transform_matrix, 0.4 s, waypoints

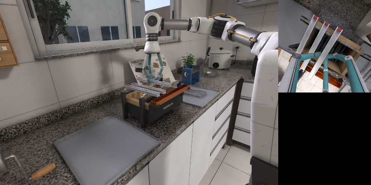R 558 -43 199, -1 5 -100, 14 -99 -5, 13, tips 0 -19 199, 5 8 196, -5 8 196. Base. Camera -21 456 421, 77 -54 -35, -59 -80 -7
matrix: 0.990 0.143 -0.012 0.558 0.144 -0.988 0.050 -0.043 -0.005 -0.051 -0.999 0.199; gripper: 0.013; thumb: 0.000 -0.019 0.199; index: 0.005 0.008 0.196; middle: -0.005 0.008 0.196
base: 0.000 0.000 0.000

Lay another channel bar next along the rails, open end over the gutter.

matrix: 0.990 0.143 -0.014 0.558 0.144 -0.988 0.059 -0.043 -0.005 -0.061 -0.998 0.187; gripper: 0.000; thumb: 0.000 -0.002 0.194; index: -0.004 -0.003 0.191; middle: 0.003 -0.005 0.191
